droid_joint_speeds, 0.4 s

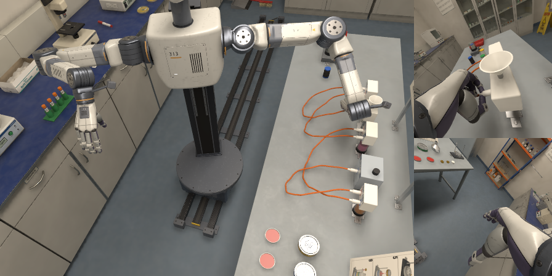R joints 107 88 -89 136 -104 78 -131, 420 -329 1116, 0 0 -100, 100 0 0, 96, tips 15 -12 123, 21 106 124, 4 106 125, -13 107 122, -28 104 102. L joints 45 92 -78 82 -106 101 -6, 207 707 891, -16 26 -95, 98 -5 -17, 0, tips 15 -37 104, 20 -54 107, 6 -44 71, -10 -40 63, -21 -39 57. Torso joints 728. Base. Camera 1100 129 1928, -62 -7 -78, 2 99 -10

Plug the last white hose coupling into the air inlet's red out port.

[0.00, -0.02, 0.00, -0.01, -0.01, 0.01, 0.01, 0.00, 0.000, 0.000, 0.000, 0.000, 0.000, 0.000, 0.000, 0.000, 0.000, 0.000, 0.000, 0.000, 0.000, 0.000, 0.000, 0.01, -0.09, 0.03, -0.19, -0.04, 0.00, -0.12, 1.00, 0.000, -0.006, -0.002, 0.002, 0.008, -0.003, 0.000, 0.000, -0.010, 0.000, 0.000, -0.006, 0.000, -0.001, -0.007, 0.000, 0.000, 0.000, 0.000]
